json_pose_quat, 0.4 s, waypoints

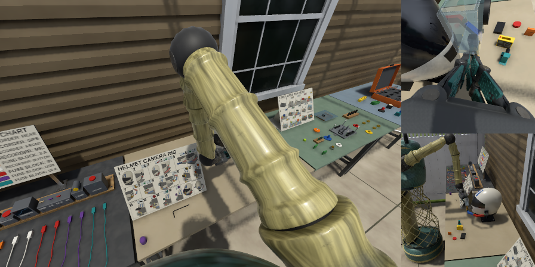R 703 -338 974, 41 -68 -61, -90 -18 -40, 6. Base. Head -15 40. Camera 133 -19 1685, 74 -20 -64, -25 -97 0
{"arm": {"position": [0.703, -0.338, 0.974], "rotation": [0.108, 0.638, -0.632, 0.426], "gripper": 0.006}, "base": [0.000, 0.000, 0.000], "head": [-0.258, 0.699]}

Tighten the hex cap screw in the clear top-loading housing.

{"arm": {"position": [0.706, -0.338, 0.976], "rotation": [-0.105, 0.504, -0.657, 0.551], "gripper": 0.000}, "base": [0.000, 0.000, 0.001]}
